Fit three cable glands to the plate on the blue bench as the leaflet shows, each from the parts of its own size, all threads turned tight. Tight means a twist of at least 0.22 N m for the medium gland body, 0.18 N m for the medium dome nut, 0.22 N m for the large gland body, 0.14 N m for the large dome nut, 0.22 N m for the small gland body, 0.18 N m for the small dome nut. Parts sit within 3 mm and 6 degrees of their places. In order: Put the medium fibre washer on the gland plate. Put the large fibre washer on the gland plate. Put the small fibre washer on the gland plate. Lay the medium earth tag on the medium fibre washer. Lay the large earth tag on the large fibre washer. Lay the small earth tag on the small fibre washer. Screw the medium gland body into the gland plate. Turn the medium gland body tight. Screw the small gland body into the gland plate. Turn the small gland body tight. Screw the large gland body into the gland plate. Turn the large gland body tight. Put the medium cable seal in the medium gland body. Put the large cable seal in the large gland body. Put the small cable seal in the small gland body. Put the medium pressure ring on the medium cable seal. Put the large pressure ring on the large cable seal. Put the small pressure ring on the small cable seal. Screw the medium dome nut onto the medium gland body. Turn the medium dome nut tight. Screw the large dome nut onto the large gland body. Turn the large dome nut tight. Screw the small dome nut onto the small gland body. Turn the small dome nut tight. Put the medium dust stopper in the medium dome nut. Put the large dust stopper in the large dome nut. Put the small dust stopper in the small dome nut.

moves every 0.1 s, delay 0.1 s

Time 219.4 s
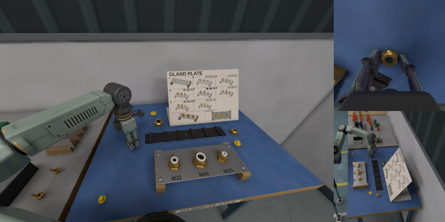C536 R457606336500600500434501575041e413552258

hold
hold
R500498500
R500491500501500501494
R501483499501498501500
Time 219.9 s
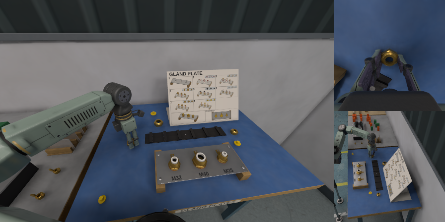C536 R457605336500600500434500575038e413551258

R510477493500485500500e503491499
R521475486499470499500e504489499
R530478480499459500500e505488499
R535480476500453500500e506487499
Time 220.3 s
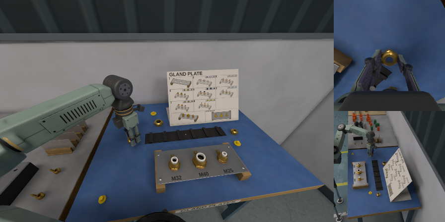C536 R464595331500600500411500546038e415546257

R537483475500451500500e504492502
R537483475500450499500e505492505
R537484475499450499500e505492507
R537484475499450499500e506491510
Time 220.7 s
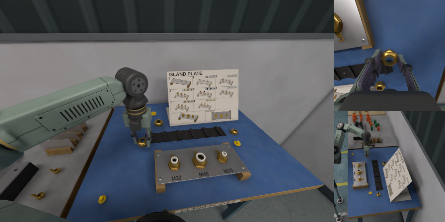C536 R478589322499600501401499486038e417542258

R538485475499449499500e506494516
R539485475499449500500e507493519
R539487474499449500500e510490518
R538491475500451499500e511491520
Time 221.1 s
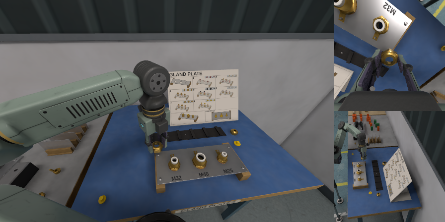C536 R493583312499600500435499424038e420538264

R531500479500462499500e508495518
R523508485499475499500e507493510
R512509492499488499500e504495502
hold
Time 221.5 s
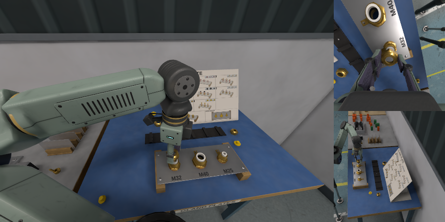C536 R505584304499600500479499402038e423535269

hold
hold
R500502501
R500506501
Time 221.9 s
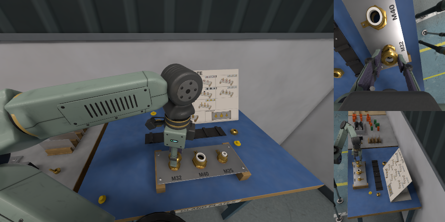C536 R505584304500600500479500402038e423535269

R500511500e496510508
R500512500e493519516
R500509500e495516513
hold
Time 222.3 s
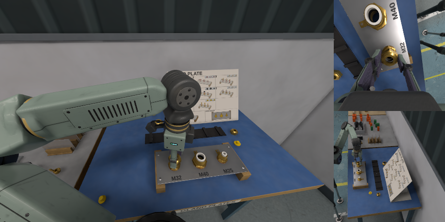C536 R505588304500600499479499402038e421541273

hold
hold
R500501500501514500500
R500501500501529500500
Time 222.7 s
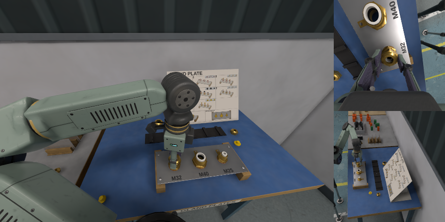C536 R505588304500600500467500406038e421542274

R500501500500544500500e497531530
R500501500500552500500e499533532
R500501500500557500500e500521520
R500501500500558500500e500507506
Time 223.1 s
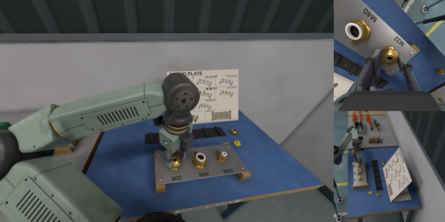C536 R505589304500600500418500443038e421553285

R500501500500557500500e500500499
R500501500500558500500e500498497
R500501500500556500500e500501500
R499501500500557500500e500503502
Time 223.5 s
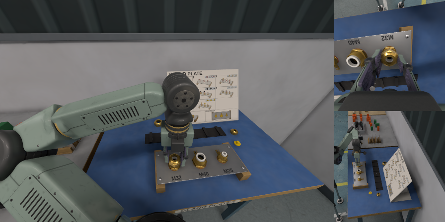C536 R505589304500600500402500520038e421552285

R499501500500557500500e500502501
R499501500500557500500e500499498
R499500500500557500500e500498497
R499500500500557500500e499498497
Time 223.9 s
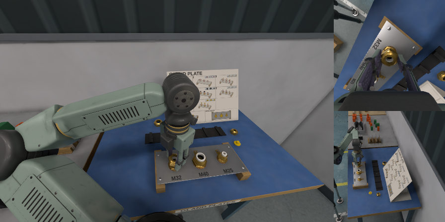C536 R506589304500600500448500586038e421552285

R499500500500556500500e499498498
R499500500500557500500e499502501
R499500500500556500500e500502501
R499500501501556500500e500500499
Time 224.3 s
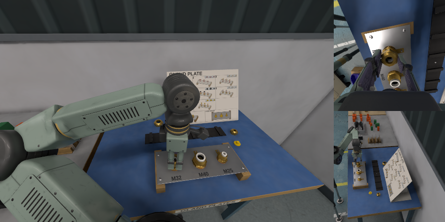C536 R506589304500600500526500597038e421553285

R499500501501557500500e499498497
R499500501501557500500e499498497
R499500501501557500500e501503502
R499500501501557500500e500504502
